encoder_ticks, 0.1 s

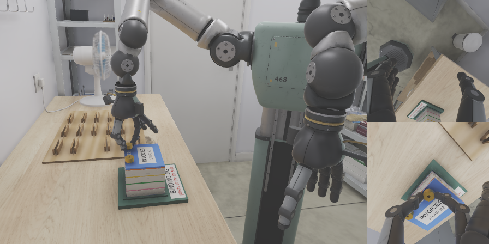R joints -6 123 -10 124 -57 18 -36, 375 -467 128, 0 0 -100, -96 28 0, 19, tips 0 -17 145, 23 104 128, 0 19 146, -23 104 128. L joints 118 1 -120 75 -68 34 -48, 592 -1 177, 1 -1 -100, 86 -51 2, 126, tips 0 73 145, 23 -71 147, 0 -71 147, -23 -71 147. Torso joints 774. Base. Camera 1077 -91 485, -90 -27 -34, -29 96 3
1980,3450,1931,3455,1397,2253,1637,19,0,-17,145,23,104,128,0,19,146,-23,104,128,3394,2063,683,2900,1272,2434,1504,126,0,73,145,23,-71,147,0,-71,147,-23,-71,147,774,0,0,2048

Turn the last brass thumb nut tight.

1988,3417,1950,3449,1354,2245,1955,4,0,-7,141,23,103,128,0,6,141,-23,103,128,3394,2063,683,2900,1272,2434,1504,126,0,73,145,23,-71,147,0,-70,147,-23,-71,147,774,0,0,2048
